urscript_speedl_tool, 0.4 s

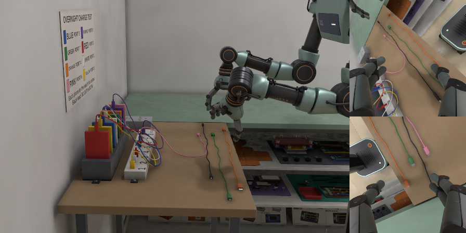R 206 425 1628, -8 100 -4, -91 -6 42, 96, tips 0 -59 146, 12 54 147, -12 55 147. L 179 393 1277, -8 77 63, 56 56 -61, 96, tips 0 59 146, 12 -55 147, -12 -54 147. Base. Camera 1398, 0 27 96, 100 -1 0

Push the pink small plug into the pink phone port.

speedl(in_tool([0.038, 0.050, 0.034, 0.04, -0.04, -0.15]), a=5) # right
rq_move(121) # right
set_thumb([0.000, 0.024, 0.000]) # right
set_index([0.000, -0.038, -0.033]) # right
set_middle([0.000, -0.038, -0.032]) # right
speedl(in_tool([-0.035, -0.050, -0.007, 0.02, 0.07, 0.01]), a=5) # left
rq_move(116) # left
set_thumb([0.000, -0.022, 0.000]) # left
set_index([0.000, 0.035, -0.001]) # left
set_middle([0.000, 0.037, -0.001]) # left
set_base([0.000, 0.000, 0.000])
